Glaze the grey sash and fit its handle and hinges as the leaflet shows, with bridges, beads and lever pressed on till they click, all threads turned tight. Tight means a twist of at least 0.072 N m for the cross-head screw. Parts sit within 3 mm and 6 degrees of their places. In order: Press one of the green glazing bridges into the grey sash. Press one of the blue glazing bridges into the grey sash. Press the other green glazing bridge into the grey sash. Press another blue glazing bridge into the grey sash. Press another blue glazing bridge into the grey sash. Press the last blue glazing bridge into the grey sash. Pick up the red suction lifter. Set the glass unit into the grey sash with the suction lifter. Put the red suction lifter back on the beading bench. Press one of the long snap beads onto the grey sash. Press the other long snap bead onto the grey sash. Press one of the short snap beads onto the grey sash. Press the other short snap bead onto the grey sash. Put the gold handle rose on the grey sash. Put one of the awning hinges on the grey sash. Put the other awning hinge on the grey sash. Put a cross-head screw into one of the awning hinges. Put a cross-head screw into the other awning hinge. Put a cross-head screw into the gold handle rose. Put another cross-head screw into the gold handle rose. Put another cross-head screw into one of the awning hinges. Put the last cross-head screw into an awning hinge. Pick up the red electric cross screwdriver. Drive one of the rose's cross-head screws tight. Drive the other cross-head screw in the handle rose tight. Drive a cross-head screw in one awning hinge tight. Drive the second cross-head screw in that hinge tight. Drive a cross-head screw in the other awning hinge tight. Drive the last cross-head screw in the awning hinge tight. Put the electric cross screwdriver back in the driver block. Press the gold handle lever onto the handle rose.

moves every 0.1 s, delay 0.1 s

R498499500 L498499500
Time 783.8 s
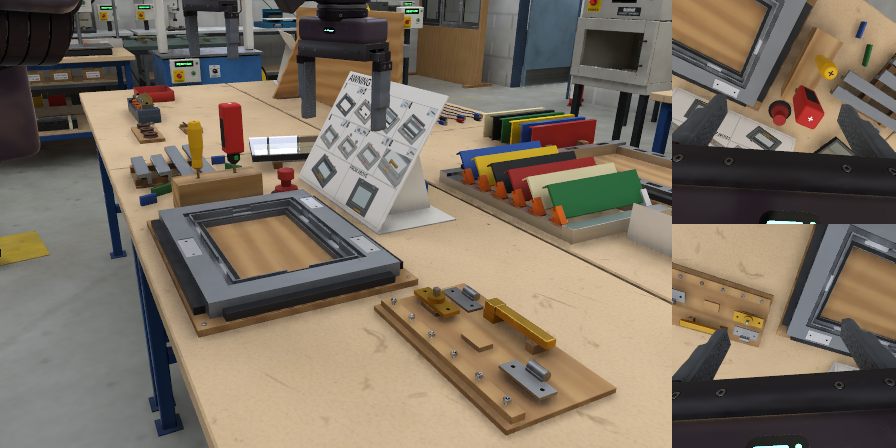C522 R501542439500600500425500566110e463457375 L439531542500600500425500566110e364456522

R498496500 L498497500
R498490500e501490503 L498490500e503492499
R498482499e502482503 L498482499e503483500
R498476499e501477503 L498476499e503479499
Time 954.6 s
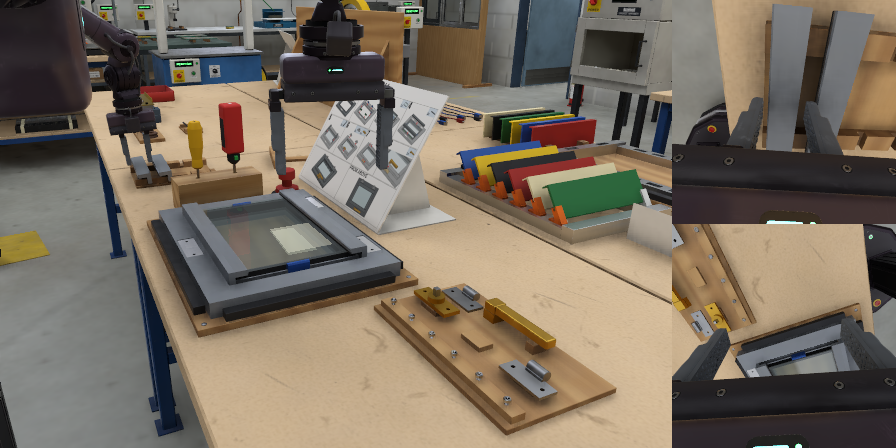C522 R498551414500600500402500482110e484462343 L373604607506600502591493540040e340492550

L500505498
hold
L500500499
hold
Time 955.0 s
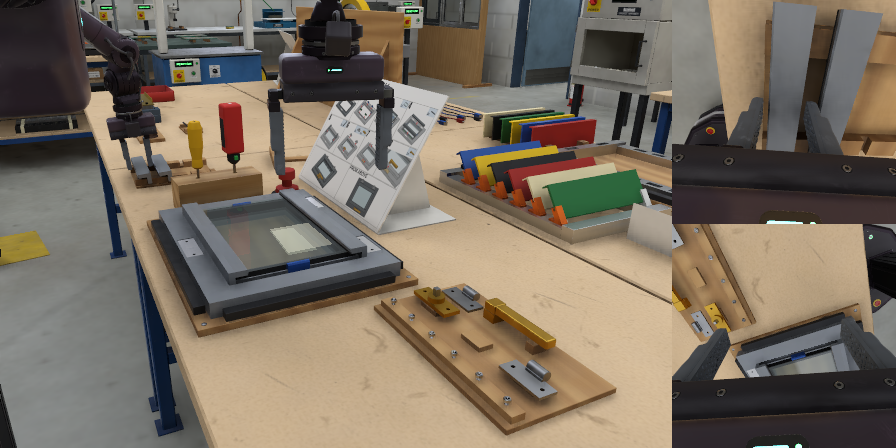C522 R498550413500600500402500482110e484462343 L373606607506600503591493540040e341492551

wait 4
L500498499
hold
hold
hold
L500499498500500500478
hold
hold
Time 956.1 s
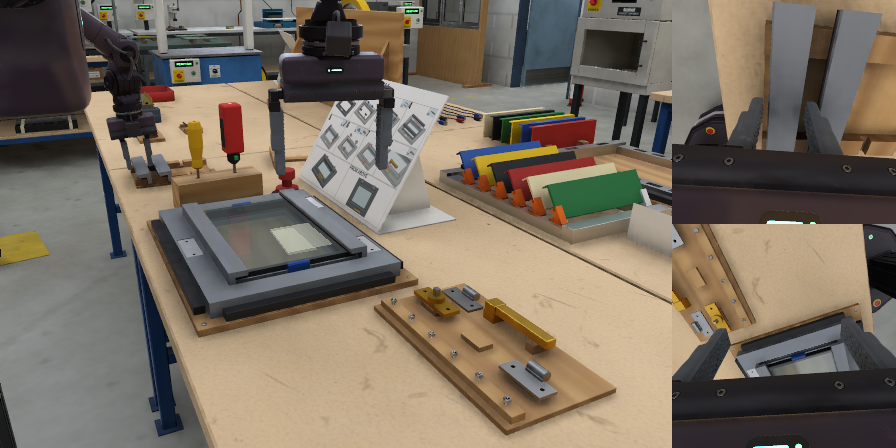C522 R498550413500600500402500482110e484462343 L373606607506600503591493540040e341492551

hold
hold
hold
L500497499500500502500
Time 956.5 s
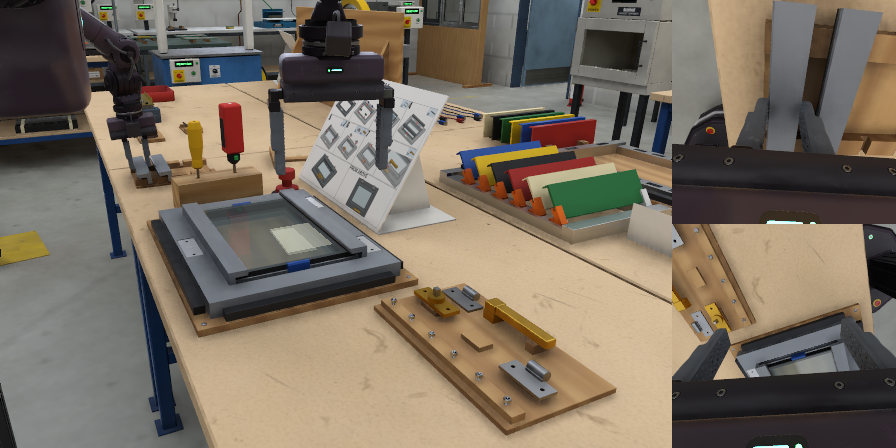C522 R498550413500600500402500482110e484462343 L373606607506600503591493540030e341492551

L500495499498500505500
L500489499498500505500
L500481499
L501474496500497501500
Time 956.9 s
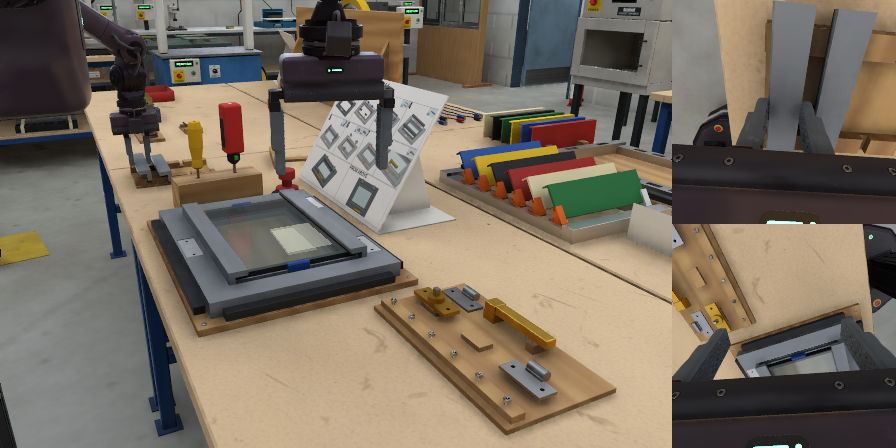C522 R498551414500600500402500482110e484462343 L374603607501600500592499540030e343492552

L501468489500493500500
L505471478500489500500
L509482466499484500500
L513490455499482500500
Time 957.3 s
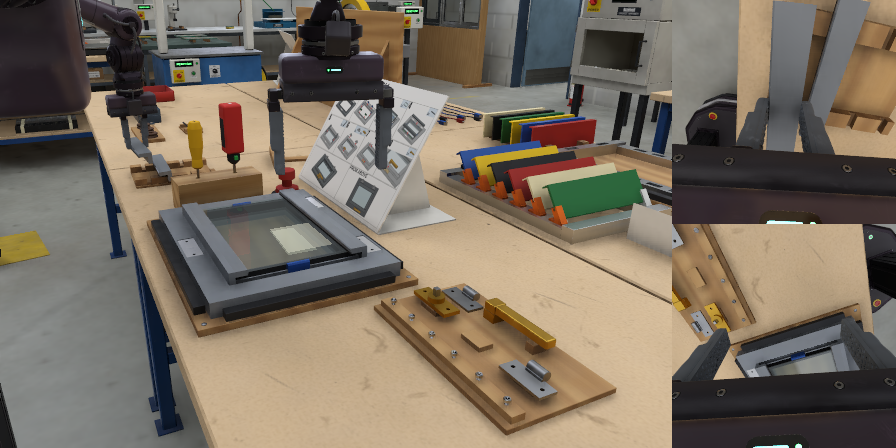C522 R498550413500600500402500482110e484462343 L375591600500600501585499552030e335491547

L516493447500483500500
L516494441500483500500e482503484
L515495440499482500500e487501488
L515496440499480500500e491496492
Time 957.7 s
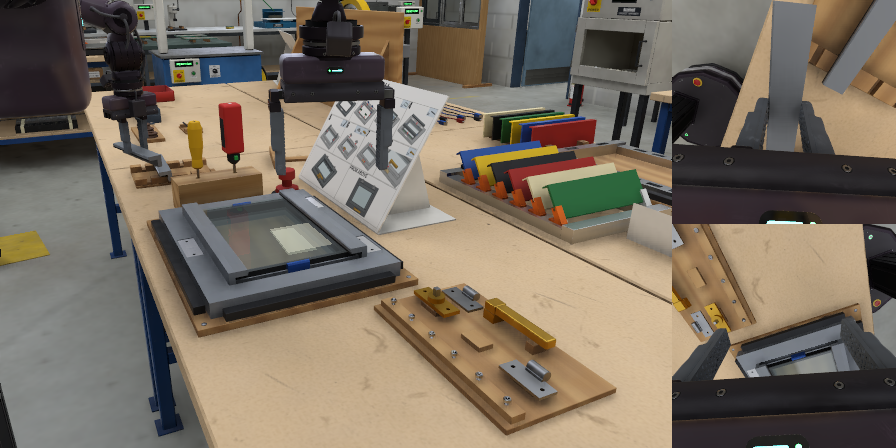C522 R498551413500600500402500482110e484462343 L383588577500600501568499573030e326492539

L515497439499478500500
L515497440499479500500
L515498440499480500500e505494505
L517498441499479500500
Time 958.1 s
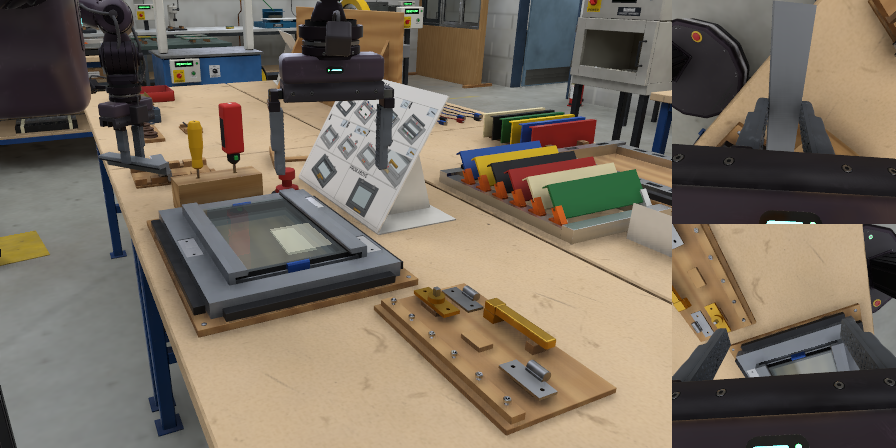C522 R498550413500600500402500482110e484462343 L390587551500600501542500591030e323491536

L522498443499476500500
L532499450499475500500
L543499461499476500500
L552500475499477500500
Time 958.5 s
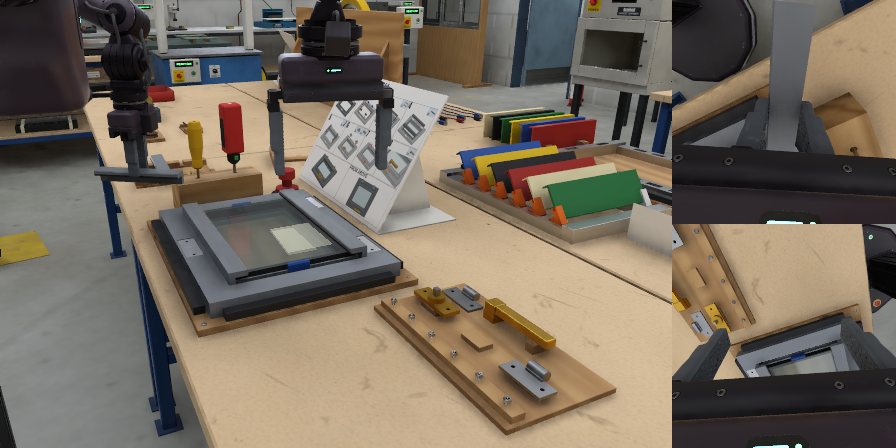C522 R498550413500600500402500482110e484462344 L402587527499600500507500600030e334490546

L558501489499478500500
L560501499499480499500
L559500504500481499500e562498510
L551500505500482499500e553495504
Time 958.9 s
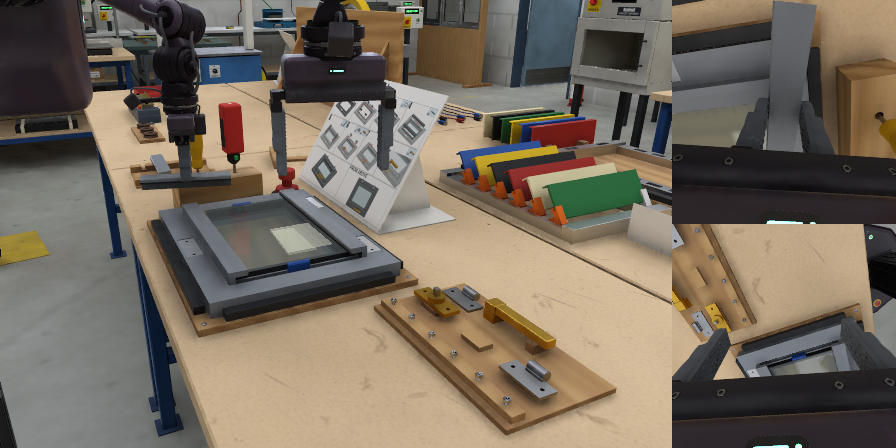C522 R498551414500600500402500482110e484462343 L428588524500600498475502597030e366492560

L540499505500485499500e538498500
L526503503500490499500
L515508502
L506509501
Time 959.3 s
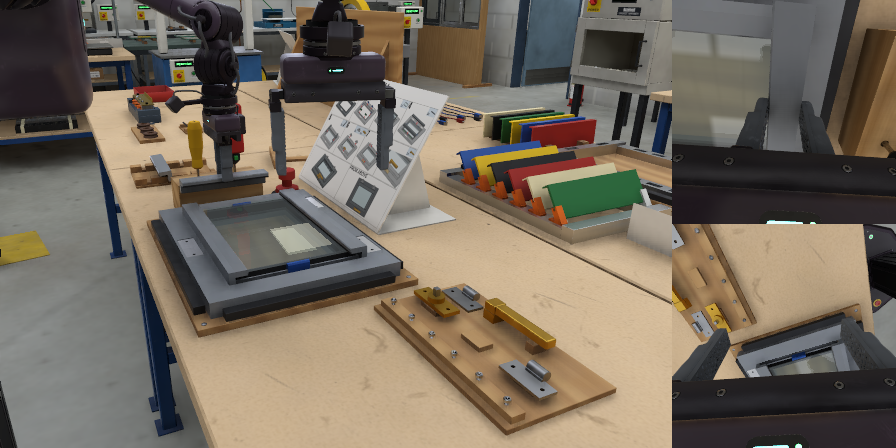C522 R498550413500600500402500482110e484462343 L444589526500600498457502590030e384491560

hold
L499500500
hold
hold
hold
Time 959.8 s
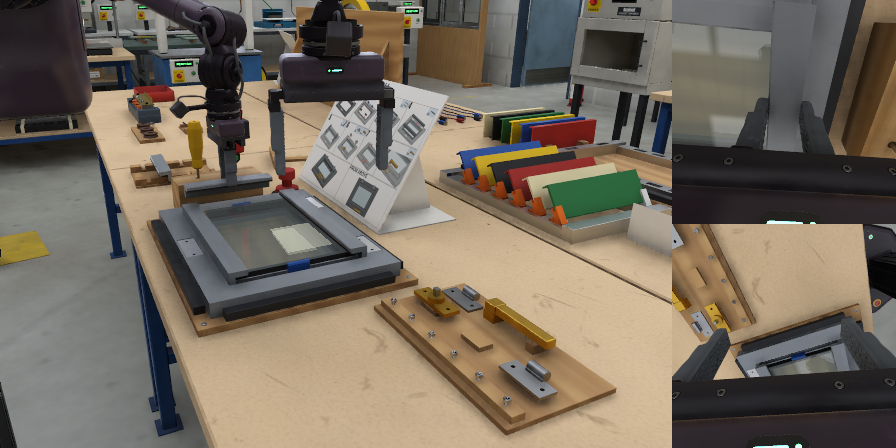C522 R498551413500600500402500482110e484462343 L446591526501600498457502590030e386492560

hold
L498500501
hold
hold
hold
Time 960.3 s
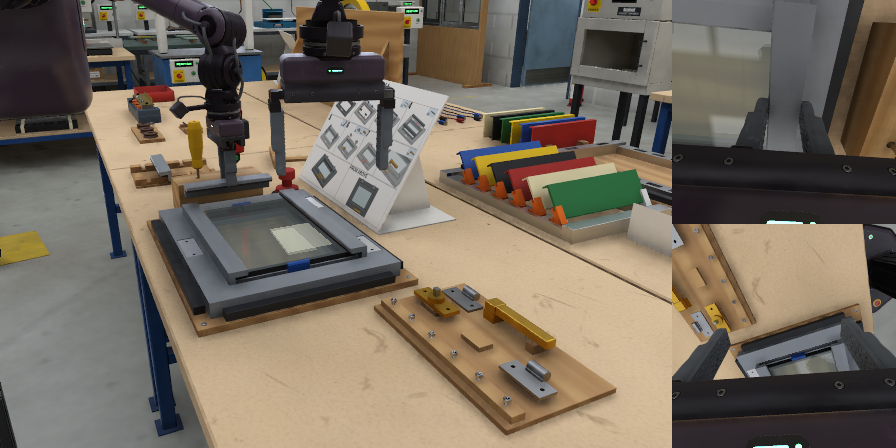C522 R498551413500600500402500482110e484462343 L445591527501600498457502590030e385492560

L508503503
L515507506
L513510505
L507511502
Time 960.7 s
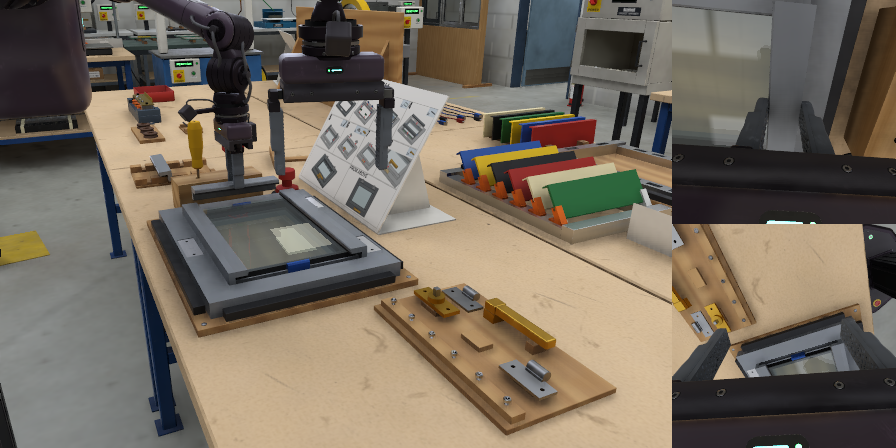C522 R498550413500600500402500482110e484462343 L449593528501600498457502590030e388493560

L502511500
L499511500
L499511500
L499511500
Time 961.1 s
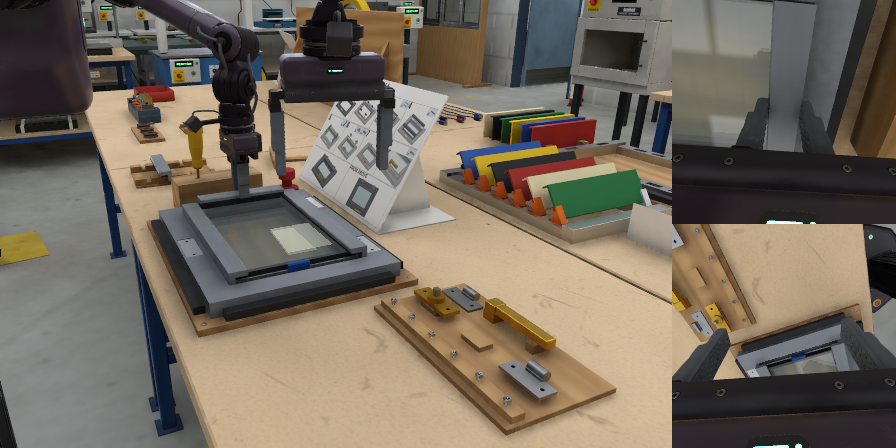C522 R498550413500600500402500482110e484462343 L451599529501600498457502590030e391495559

L499508499
L499505500
L498505500
L498507500
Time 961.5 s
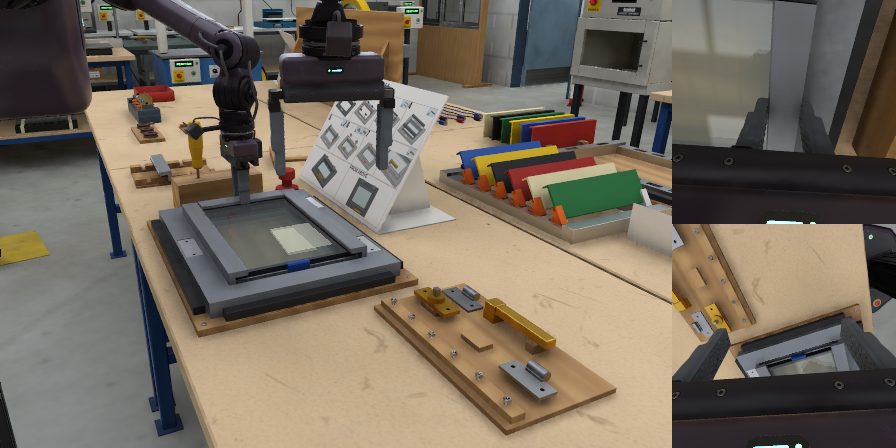C522 R498550413500600500402500482110e484462343 L451601529501600499457501590030e392496559

L498509500
L498510500
L498512500
L498513500
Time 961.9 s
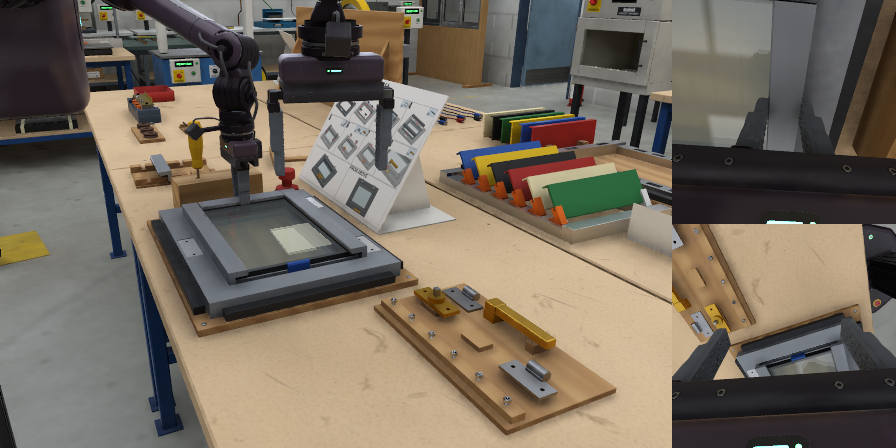C522 R498551413500600500402500482110e484462343 L451601529501600499457501590030e392497559

hold
hold
L498509500e504500499
L498506500
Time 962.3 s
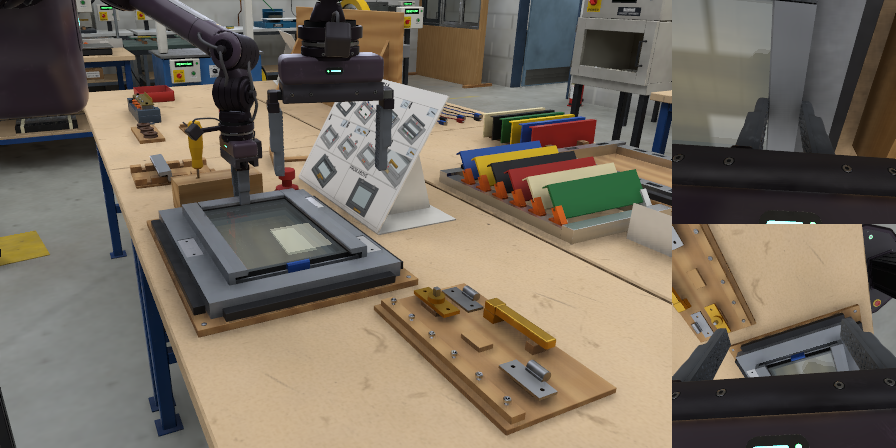C522 R498551413500600500402500482110e484462344 L451602529501600499457501590030e392497559

L498502500
L498499500
hold
hold
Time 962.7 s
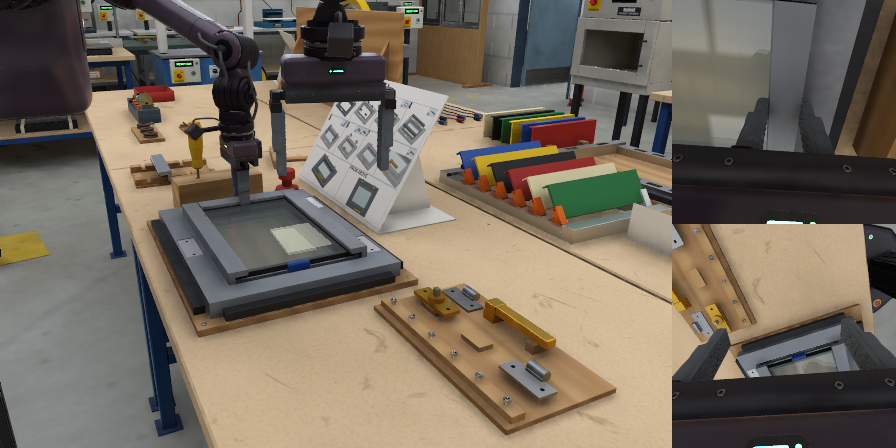C522 R498551413500600500402500482110e484462343 L451602529501600499457502590030e392496559

hold
hold
L499499499499500500510
hold
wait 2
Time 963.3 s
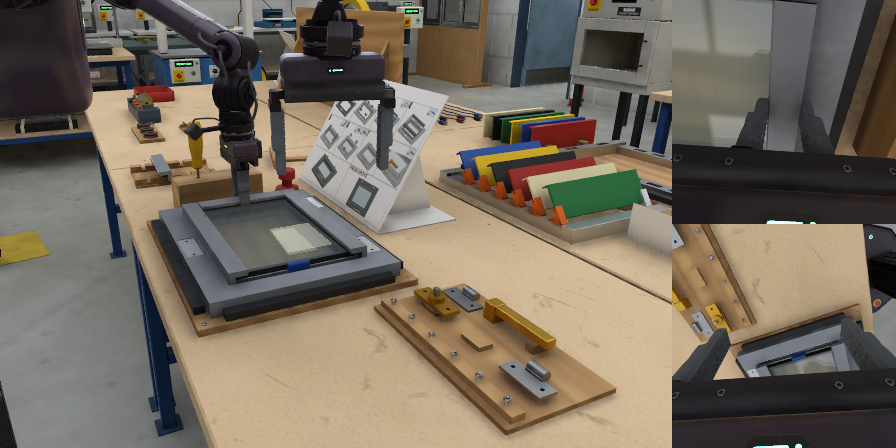C522 R498550413500600500402500482110e484462343 L451602529501600499457502590030e392496559

hold
L499499500
L499497500
L499487500
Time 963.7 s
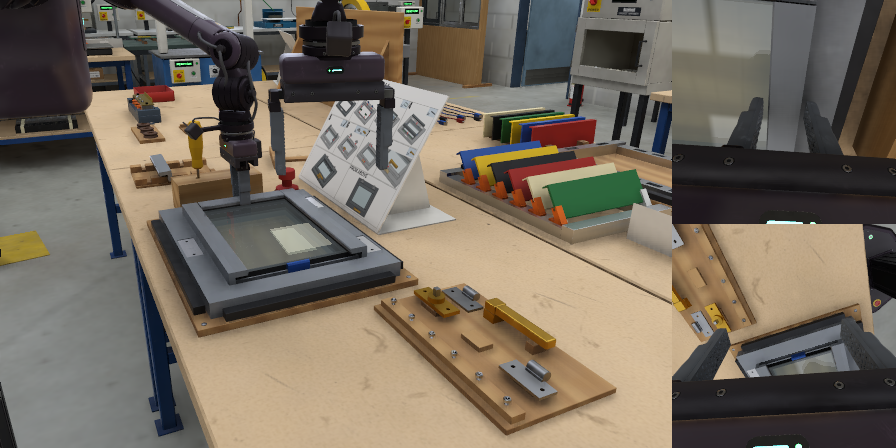C522 R498550413500600500402500482110e484462343 L451601529501600498457502590040e392496559

L498476499500501500500
L495465498501505501500
L489459498501510501500
L475465497501516500500
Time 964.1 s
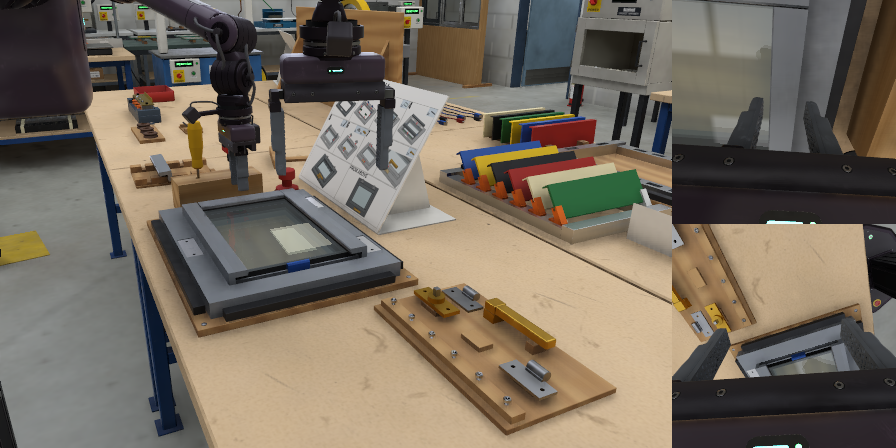C522 R498551413500600500402500482110e484462343 L450591529501600498460502592040e389492560

L460475496501519500500
L449486494501520501500
L443494495501520501500
L441497499501520501500
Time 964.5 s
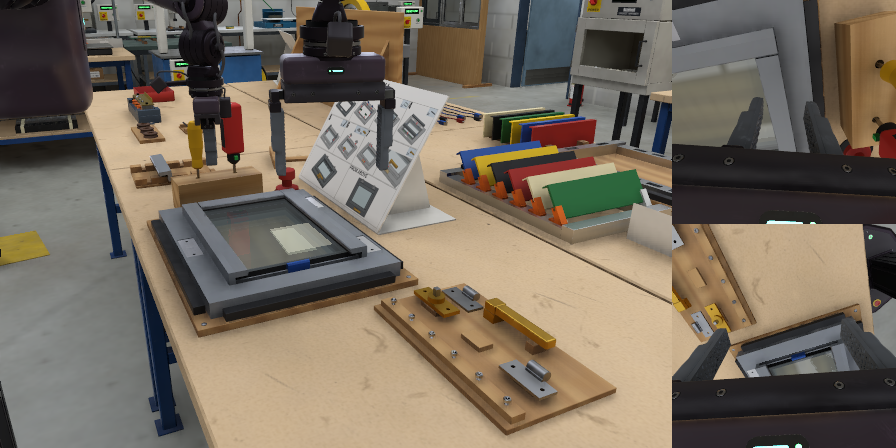C522 R498551413500600500402500482110e484462343 L434580527500600500486500599040e372489560

L441497506501519500500
L446497520501521500500
L454498533501523500500
L466499545501523500500e457493471
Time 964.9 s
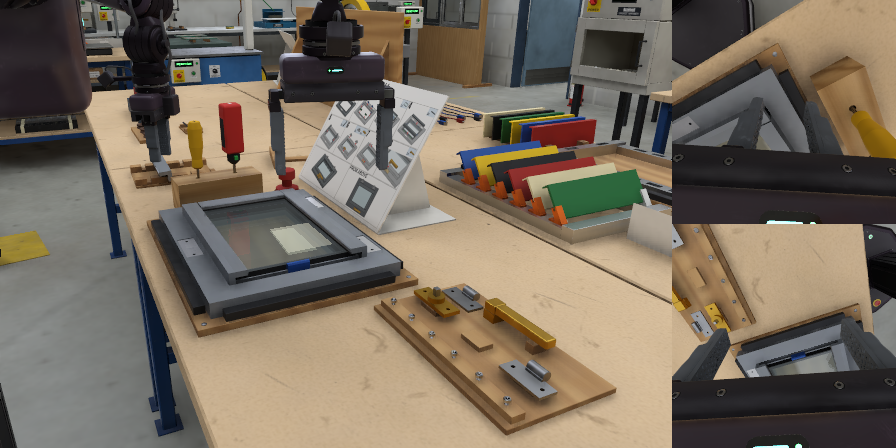C522 R498550413500600500402500482110e484462343 L409578531501600501517498598040e341491551

L477500553501522500500e478484482
L484500558501520500500e492484492
L487499560501519500500e499492498
L488499558502521500500e503499502
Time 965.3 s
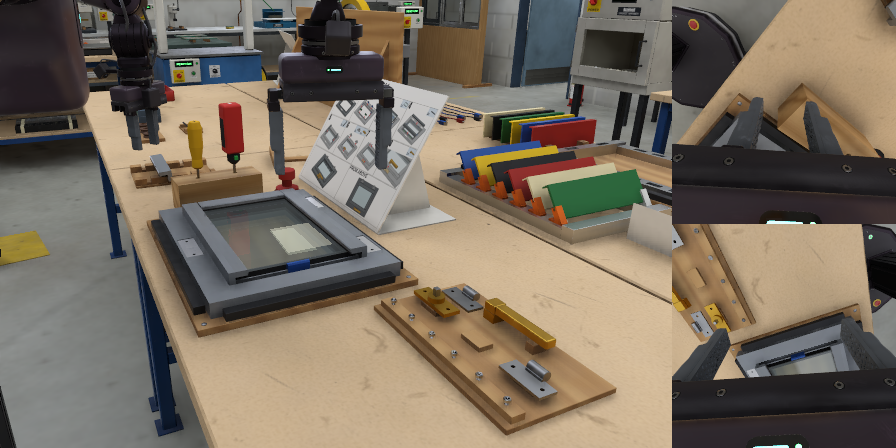C522 R498550413500600500402500482110e484461344 L397578554502600502548497588040e328486541

L488499557502522499500e504500504
L487500558501520499500e508499508
L486502557501516499500e515503512
L487503557502515500500
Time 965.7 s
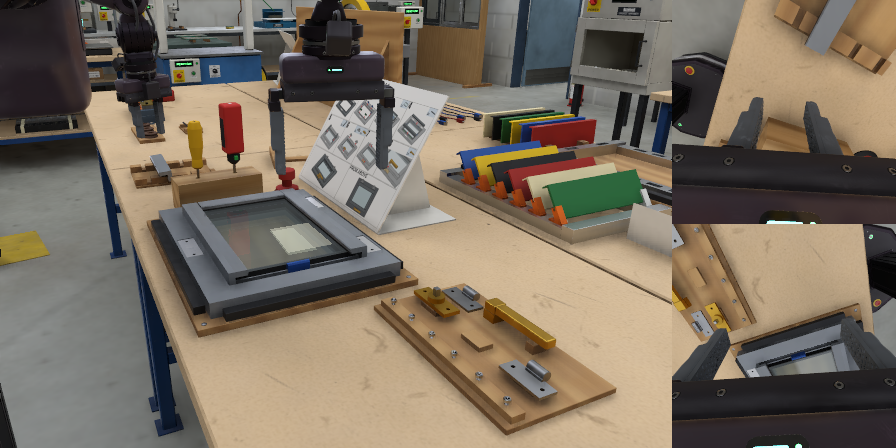C522 R498550413500600500402500482110e484462343 L392578580503600502573496568040e330485543

L488505554502516500500
L490511542501516499500
L492516530501515499500
L495518515501511500500
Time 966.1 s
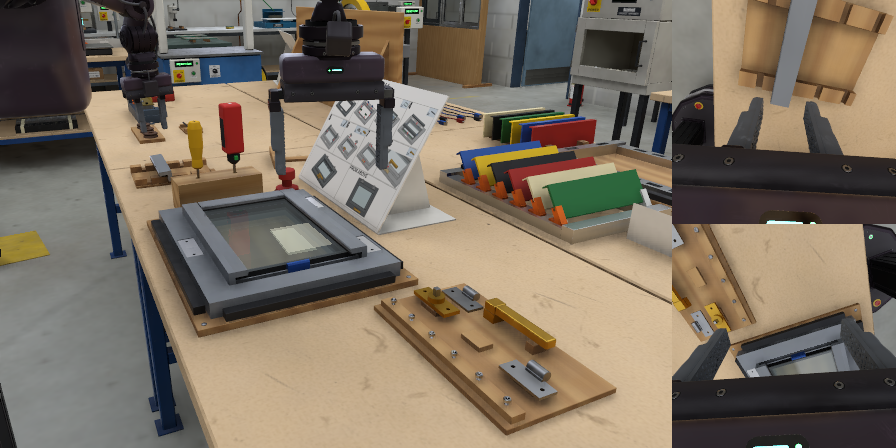C522 R498550414500600500402500482110e484462343 L386582604505600502587495549040e338487549

L498517504501506500500
L499510499
hold
hold
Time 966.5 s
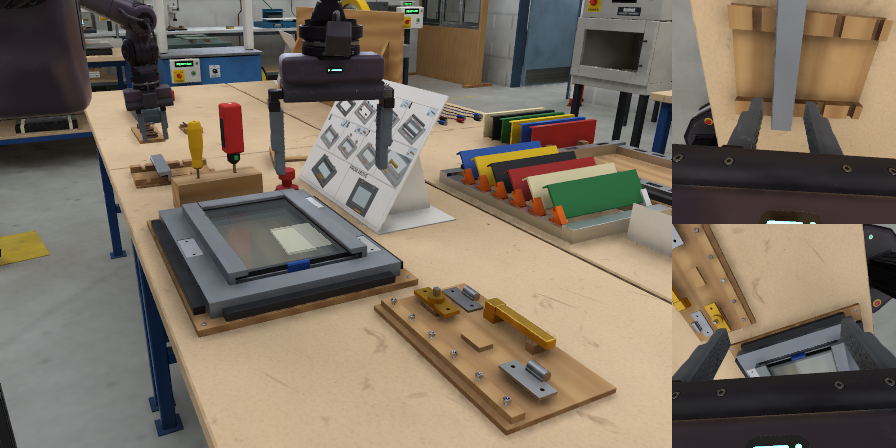C522 R498550413500600500402500482110e484462343 L385589608505600502592494539040e342488551

L500499499
L500501500
L499510503
L498520505
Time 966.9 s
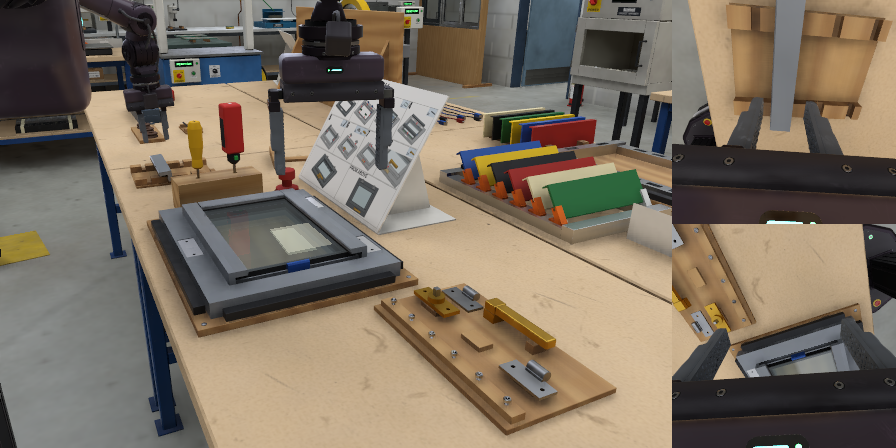C522 R498550413500600500402500482110e484462343 L385589609506600502592494539040e342489552

L498528507
L499530506501500499500
L500523503
L500513500
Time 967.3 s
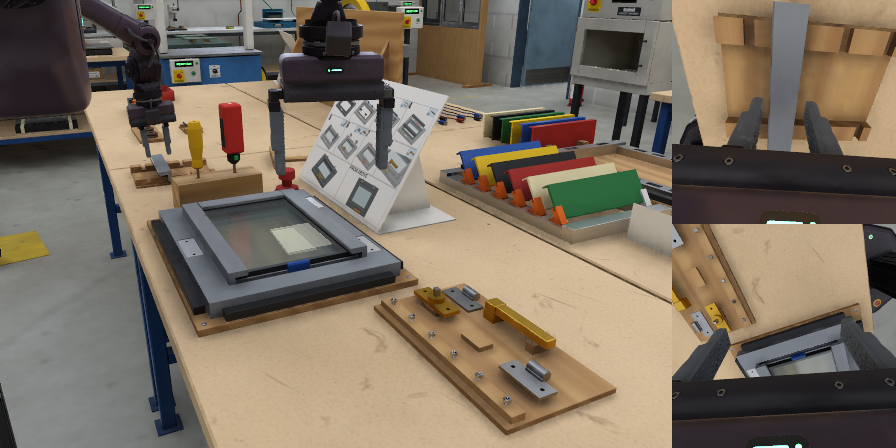C522 R498550414500600500402500482110e484462343 L385601612506600502592494539040e349492555

L499507498
L499505498
L500503499
hold
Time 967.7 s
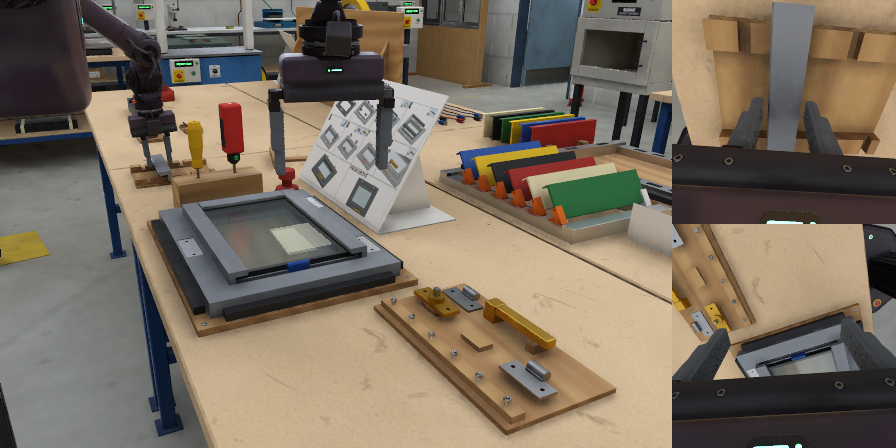C522 R498550413500600500402500482110e484462343 L385606612506600503592493539040e351493555

hold
hold
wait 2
L500498498
hold
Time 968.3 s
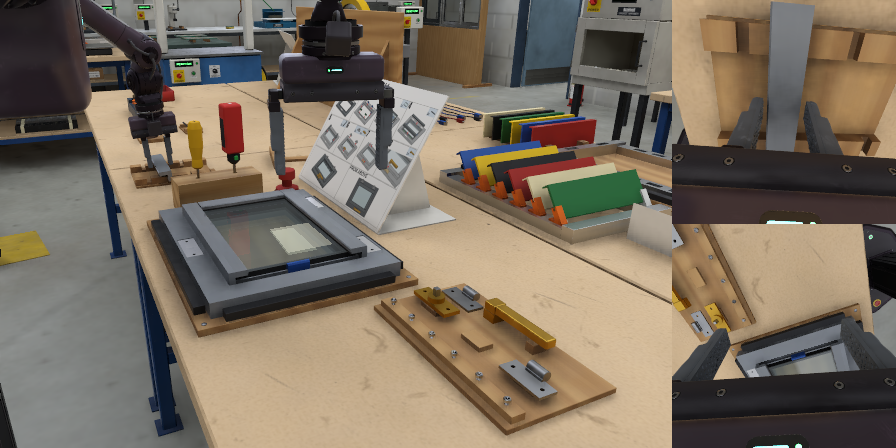C522 R498550413500600500402500482110e484462343 L385606612506600503592493539040e351493555

L500498498
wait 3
L500499499500500500478
hold
hold
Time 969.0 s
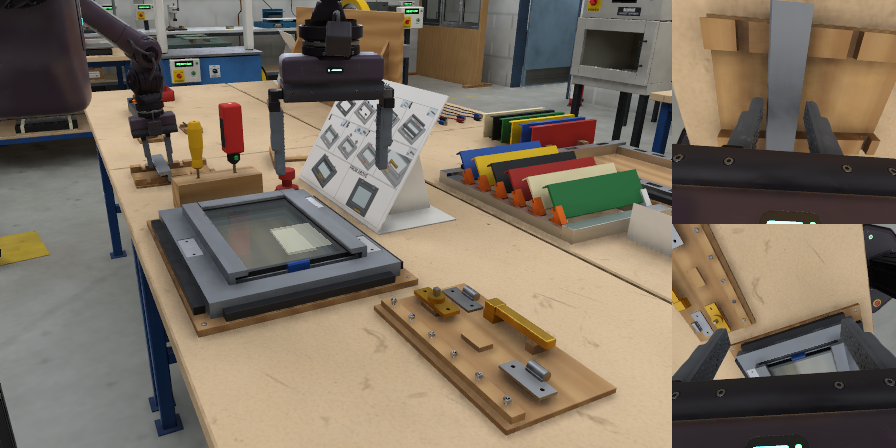C522 R498550413500600500402500482110e484462343 L385606612506600503592493539040e351493555

hold
hold
hold
L499498499499500502500
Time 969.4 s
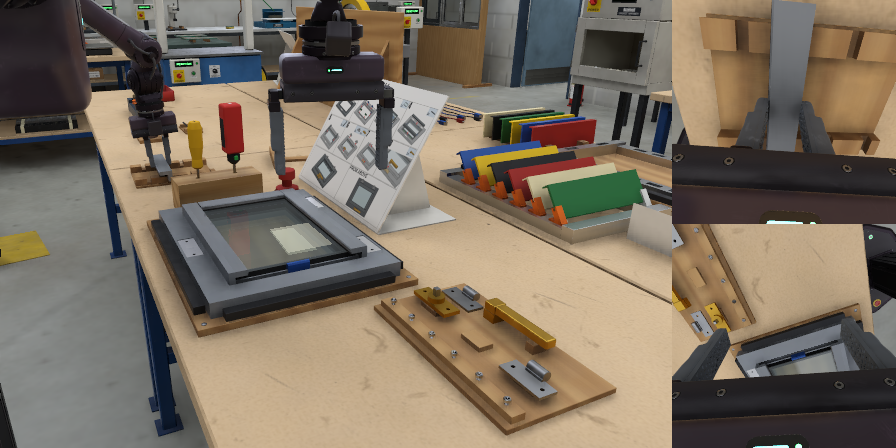C522 R498550413500600500402500482110e484462343 L385606612506600503592493539030e351493555

L500496499498500505500
L501489499498500505500
L500480498
L499473494500501500500
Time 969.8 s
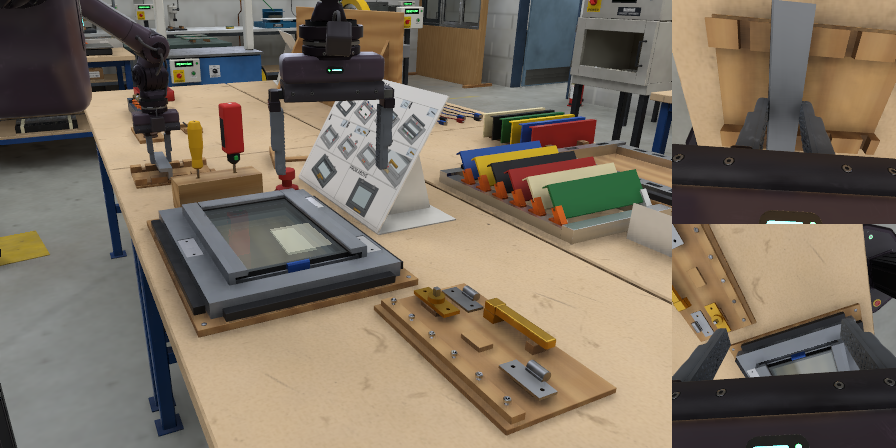C522 R498551414500600500402500482110e484462343 L385603612500600500592500539030e354494556

L497468487500504500500
L496472475500508500500
L495483461500512500500
L494492449500513500500e468491482
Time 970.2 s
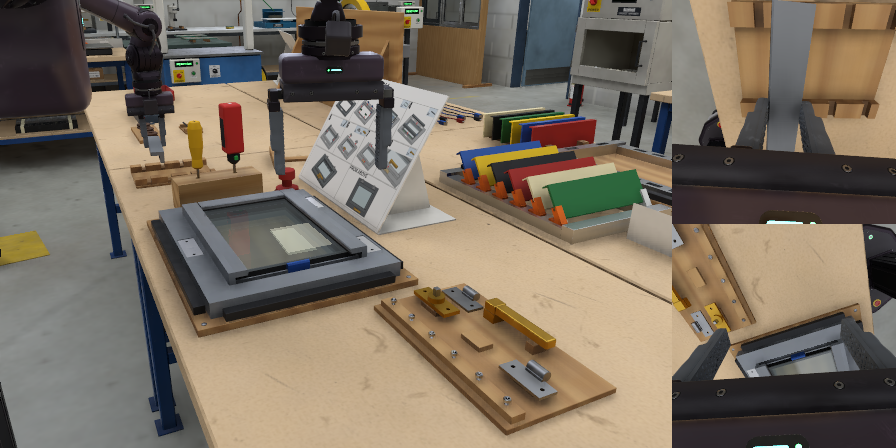C522 R498550413500600500402500482110e484462343 L384591604500600501595499531030e344489553

L493495440499514500500e467492478
L494496435499513500500e470491477
L495496433499512500500e475490478
L501496434499512500500e481491482
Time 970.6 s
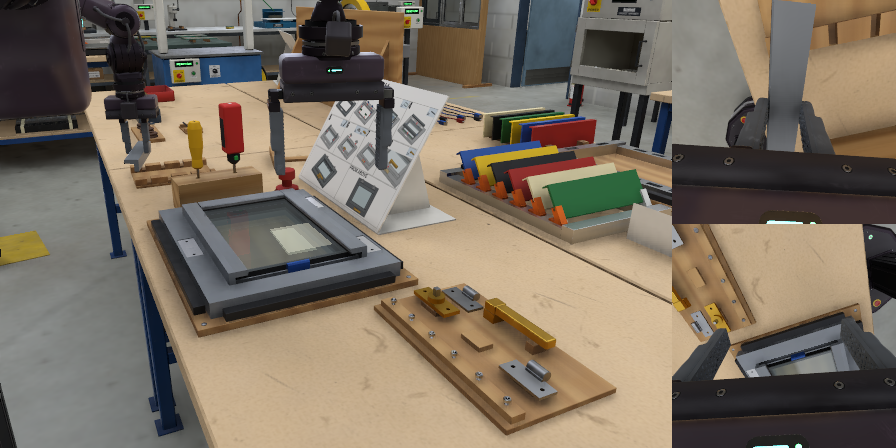C522 R498550413500600500402500482110e484462343 L382590578500600501599500511030e329485542

L507496434499512500500e489495488
L515497436500513500500
L522497439500515500500
L530497442499516501500
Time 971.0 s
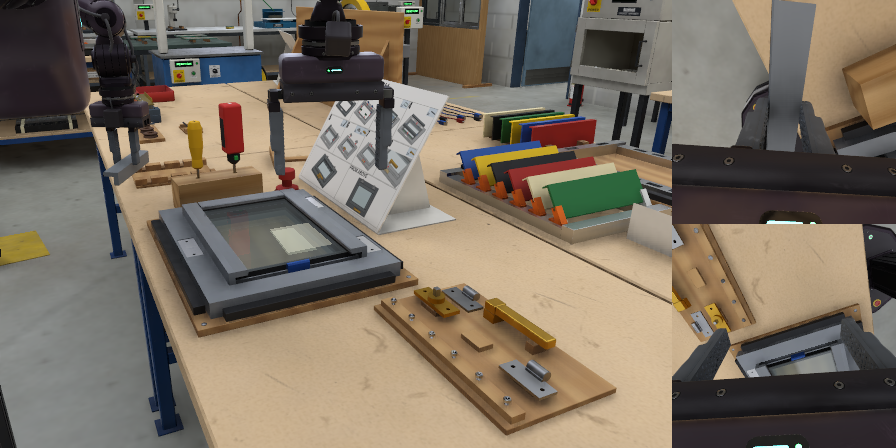C522 R498550413500600500402500482110e484462343 L387588549500600501600500491030e324482536

L536498446499517501500
L540498449500516500500
L542498452500514500500
L544498452500514500500
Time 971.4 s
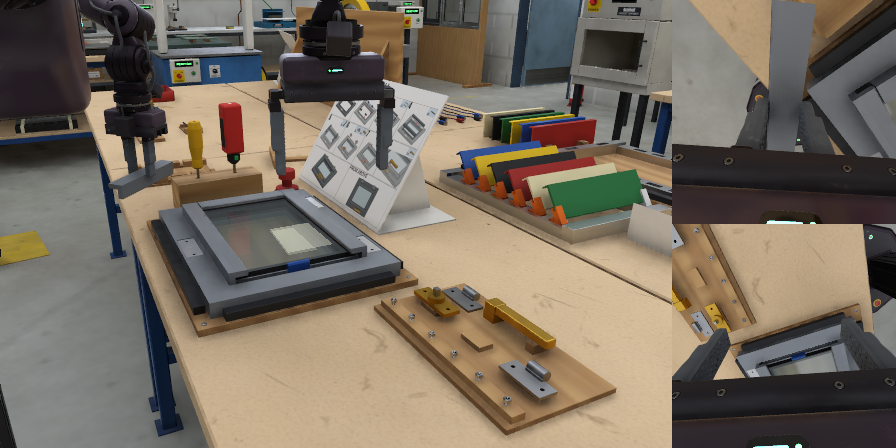C522 R498551413500600500402500482110e484462343 L404587526499600501594501467030e338487549

L544498452500514500500e589526524
L545497452499514500500e595520512
L546497453500515500500e599507500
L546498452500516500500e601492485
